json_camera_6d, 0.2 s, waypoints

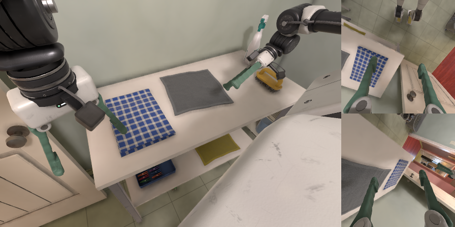R 241 -112 658, -75 64 14, -10 9 -99, 124. L -164 67 344, 0 67 74, -73 50 -46, 124. Camera 1418, 0 -67 -74
{"right": {"position": [0.241, -0.112, 0.658], "rotation": [0.650, 0.760, 0.003, -0.102, 0.092, -0.991], "gripper": 0.124}, "left": {"position": [-0.164, 0.067, 0.344], "rotation": [0.678, 0.544, -0.494, -0.735, 0.502, -0.455], "gripper": 0.124}}

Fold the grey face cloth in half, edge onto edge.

{"right": {"position": [0.228, -0.111, 0.661], "rotation": [0.606, 0.790, 0.093, -0.001, 0.117, -0.993], "gripper": 0.124}, "left": {"position": [-0.165, 0.067, 0.344], "rotation": [0.679, 0.543, -0.495, -0.734, 0.503, -0.456], "gripper": 0.124}}
